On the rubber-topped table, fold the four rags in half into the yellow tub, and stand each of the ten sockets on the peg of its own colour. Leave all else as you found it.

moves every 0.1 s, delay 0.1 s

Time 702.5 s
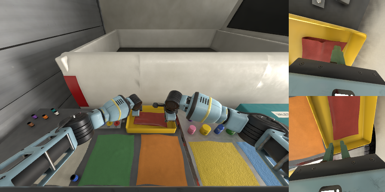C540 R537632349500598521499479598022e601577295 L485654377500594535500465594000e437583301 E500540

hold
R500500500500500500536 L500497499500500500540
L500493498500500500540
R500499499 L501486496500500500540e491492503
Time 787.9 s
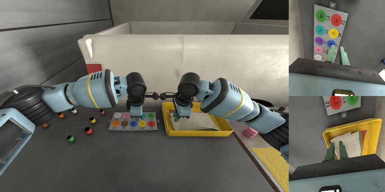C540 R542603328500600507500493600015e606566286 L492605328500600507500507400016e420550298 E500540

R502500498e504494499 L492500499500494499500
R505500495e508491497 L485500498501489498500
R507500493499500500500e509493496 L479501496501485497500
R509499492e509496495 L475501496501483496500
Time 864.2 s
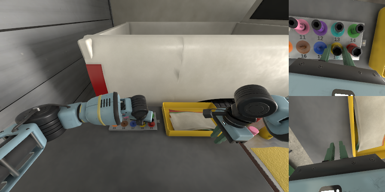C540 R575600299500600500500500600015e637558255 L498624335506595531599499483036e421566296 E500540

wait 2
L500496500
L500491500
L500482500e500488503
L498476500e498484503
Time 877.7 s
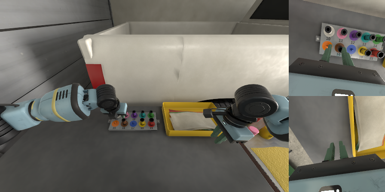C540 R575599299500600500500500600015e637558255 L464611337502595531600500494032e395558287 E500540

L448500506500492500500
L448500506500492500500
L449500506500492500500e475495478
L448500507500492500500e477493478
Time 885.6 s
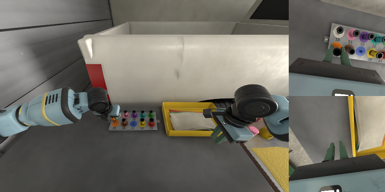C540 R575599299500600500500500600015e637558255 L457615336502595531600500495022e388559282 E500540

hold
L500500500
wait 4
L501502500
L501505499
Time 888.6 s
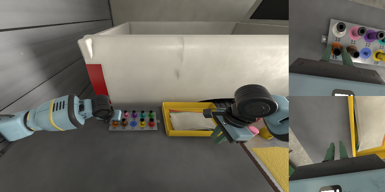C540 R575599299500600500500500600015e637558255 L457624335502595531600499495032e389564282 E500540

L500488500
L500484500
L500482500e499488502
L500483500
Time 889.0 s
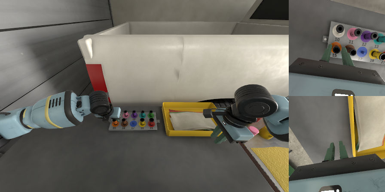C540 R575599299500600500500500600015e637558255 L457618335502595531600499495032e389562282 E500540

L500487500
L500492500
L500496500
L500498500
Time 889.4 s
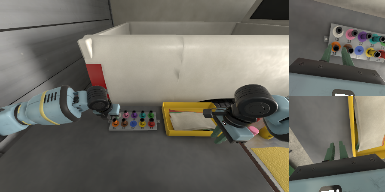C540 R575599299500600500500500600015e637558255 L457613336502595531600499495032e388558283 E500540

hold
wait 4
R500501500 L500501500
Re500495499 L500502500e501498499
R500501500 Le502495499
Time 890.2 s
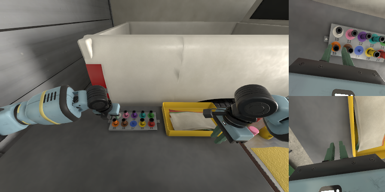C540 R575600299500600500500500600015e637558255 L457613336502595531600499495032e388558283 E500540

R500501500e500491497 L500501500e502493498
Re500490496 Le502492497
Re499487496 L500501500e503489496
R500502499e498485495 Le504487496
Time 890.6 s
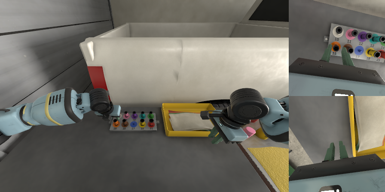C540 R575605301500600500500500600015e637559256 L457618337502595531600499495032e389560284 E500540

Re498484495 Le505486495
Re497484495 Le506485495
Re496484495 L500502499499501500500e507485494
Re496483495 L500501500e508484493
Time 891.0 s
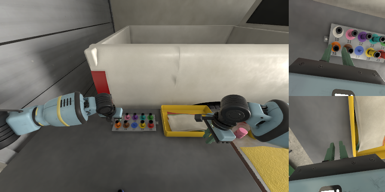C540 R575615306500600500500500600015e636562259 L457628343502595531600500495032e391564287 E500540

R500500500e495483495 L500500500500500500500e509485493
Re495485496 Le508487493
R500500499e496488496 L500500499e507488494
R500499499e497491496 Le506490495
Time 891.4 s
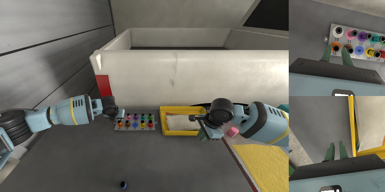C540 R575624313500600500500500600015e634565264 L457638350502595530600500494032e395567291 E500540

R500498500e497493497 L501498500e505493496
Re498495499 L500498500e503496497
L500499500
hold
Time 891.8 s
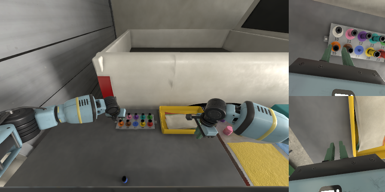C540 R575630319500600500500500600015e632567269 L457643355502595530600500494032e397569295 E500540

L500499501
hold
hold
L502498495500500500508
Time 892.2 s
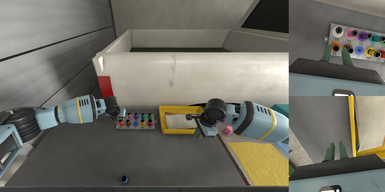C540 R575630319500600500500500600015e632567269 L457643356502595530600500494032e397569295 E500540

L503498488
L505498477499501500500
L507499467497502501500
L509499461496503501500e493498496
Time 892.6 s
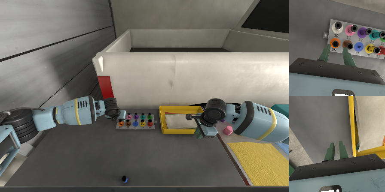C540 R575630319500600500500500600015e632567269 L458643352502595530600500494040e395569294 E500540

L511499458496503500500e493498496
L511498457497503500500
L510500455496503501500
L511501455496503501500
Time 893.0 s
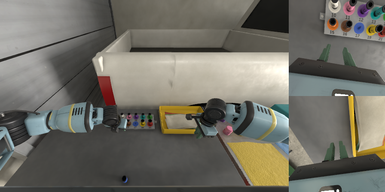C540 R575630319500600500500500600015e632567269 L463642332503597524599500489040e392569292 E500540

L511502456496503501500
L511502457496503501500e503504501
L511503456496504501500e505505502
L511503456496504501500e506508501
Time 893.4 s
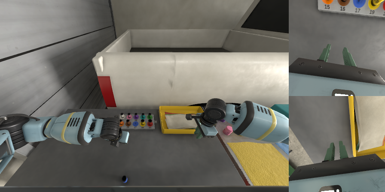C540 R575630319500600500500500600015e633567269 L468643312503598518599500484040e392572291 E500540

L511504456496503501500e508511501
L511503456496503500500e510512502
L511503456496503500500e512514502
L509503460497503501500e514514502
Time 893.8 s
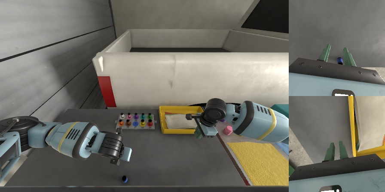C540 R575630319500600500500500600015e632567269 L473644292503599512598500479040e396577292 E500540

L509502464497503501500e514513502
L507502473497502500500e511510501
L504502484498501500500
hold
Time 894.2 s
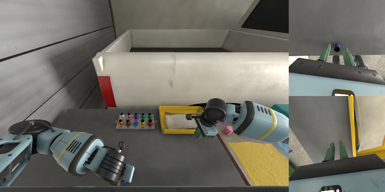C540 R575630319500600500500500600015e632567269 L476645276502600508597500475040e401582292 E500540

L500500498
hold
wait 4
L500501500
L500503499
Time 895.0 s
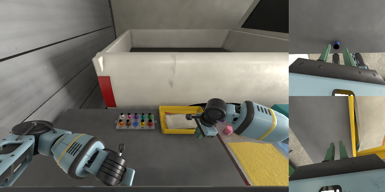C540 R575630319500600500500500600015e632567269 L477645275502600507597500475040e402583292 E500540

L499506497
L499509496
L500512498
L500514500
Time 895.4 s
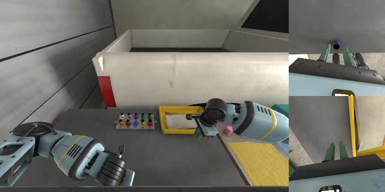C540 R575630319500600500500500600015e633567269 L477648273502600507597500475040e402585291 E500540

L500515500500501500500
L500514500
L500510500
L500507500
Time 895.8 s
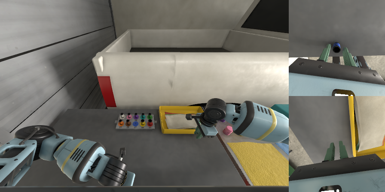C540 R575630319500600500500500600015e633567269 L477654273502600507597500474040e402588290 E500540

hold
hold
hold
hold
hold
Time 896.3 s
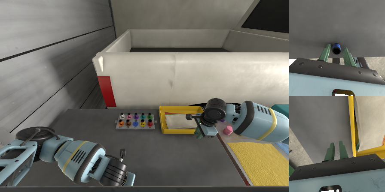C540 R575630319500600500500500600015e633567269 L477656273502600507597500474040e402588289 E500540

hold
hold
L500500500500500500492
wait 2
L500500500500500500492
hold
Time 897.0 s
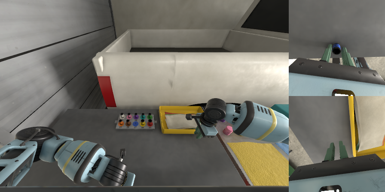C540 R575630319500600500500500600015e633567269 L477656273502600507597500474032e402588289 E500540

L500500500500500500492
hold
hold
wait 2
L500496500
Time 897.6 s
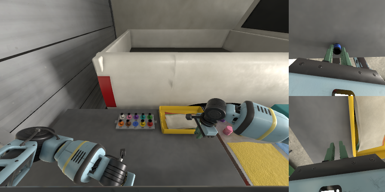C540 R575630319500600500500500600015e633567269 L476656273502600507597500474023e402588289 E500540

L500490500
L500481500e501490507
L500473500e501486509
L501469504e501485509
